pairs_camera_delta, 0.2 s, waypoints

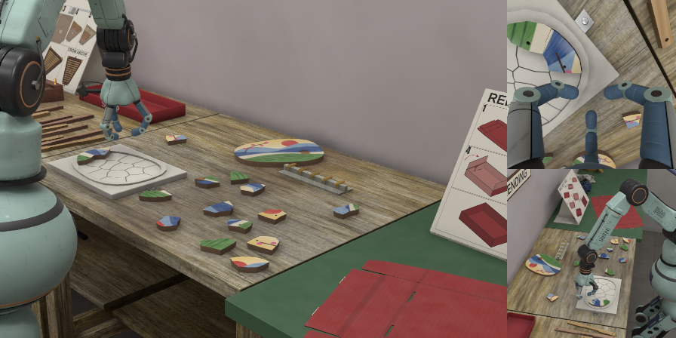R -319 -82 1942, 0 91 42, 50 -37 78, 41, tips 0 -29 133, 25 14 132, -25 14 132. Base. Camera 660, 1 -94 -35

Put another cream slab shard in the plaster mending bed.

position x=+29 y=-10 z=+27 rotation rx=-0.6 ry=-18.0 rz=-7.7 grip=-1 thumb thumb_x=+0 thumb_y=+0 thumb_z=+0 index index_x=-1 index_y=+0 index_z=+0 middle middle_x=+0 middle_y=+0 middle_z=+0
